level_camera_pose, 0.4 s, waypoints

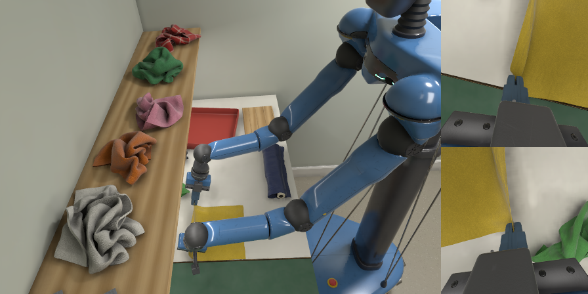R -190 1039 810, -26 93 -26, -96 -27 1, 2. L -195 1037 601, -25 90 35, 96 27 -1, 2. Base. Camera 1855, -5 68 73, 100 8 0
R452760453474593474404473501002 L451759400475590535596527499002 B500500500

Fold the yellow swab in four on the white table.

R452760453475593474403474501000 L451760400476591535597526499000
